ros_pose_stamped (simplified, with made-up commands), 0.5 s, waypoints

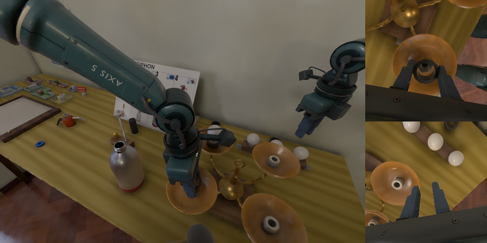R 483 -306 215, 1 1 -100, 47 -88 0, 24. L 328 1 166, -3 -19 -98, -99 16 0, 43. Base. Camera 115 8 529, 77 7 -63, 9 -100 0
right_pose: {position: {x: 0.4833, y: -0.3063, z: 0.2149}, orientation: {x: -0.970, y: -0.242, z: -0.006, w: 0.002}}
right_gripper: {position: 0.0235}
left_pose: {position: {x: 0.3275, y: 0.0008, z: 0.1664}, orientation: {x: 0.644, y: -0.759, z: 0.063, w: 0.074}}
left_gripper: {position: 0.0426}
base: {forward: 0.0000, left: 0.0000, turn_left: 0.000}

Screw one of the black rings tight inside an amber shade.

right_pose: {position: {x: 0.4832, y: -0.3066, z: 0.2145}, orientation: {x: -0.970, y: -0.242, z: -0.006, w: 0.002}}
left_pose: {position: {x: 0.3272, y: 0.0021, z: 0.1424}, orientation: {x: 0.645, y: -0.758, z: 0.062, w: 0.073}}
left_gripper: {position: 0.0402}
